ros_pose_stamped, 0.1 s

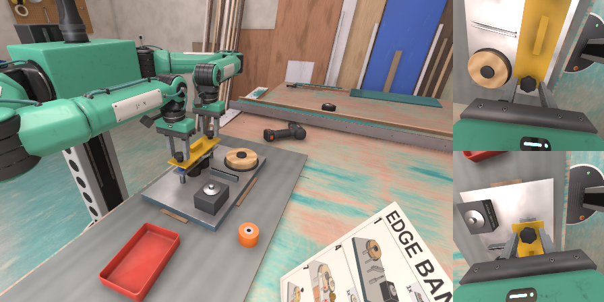R 472 -34 951, 1 0 -100, -100 -4 -1, 45. L 473 146 952, 0 0 -100, -100 -4 0, 45. Base. Camera 891 -487 1317, -41 75 -51, 88 48 -1
right_pose: {position: {x: 0.4724, y: -0.0343, z: 0.9507}, orientation: {x: -0.722, y: 0.692, z: -0.003, w: 0.002}}
right_gripper: {position: 0.0450}
left_pose: {position: {x: 0.4732, y: 0.1456, z: 0.9515}, orientation: {x: 0.722, y: -0.692, z: 0.000, w: 0.000}}
left_gripper: {position: 0.0450}
base: {forward: 0.0000, left: 0.0000, turn_left: 0.000}

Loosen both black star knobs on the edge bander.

right_pose: {position: {x: 0.4721, y: -0.0344, z: 0.9497}, orientation: {x: -0.515, y: 0.857, z: -0.004, w: 0.000}}
left_pose: {position: {x: 0.4721, y: 0.1454, z: 0.9508}, orientation: {x: 0.514, y: -0.858, z: 0.001, w: 0.000}}
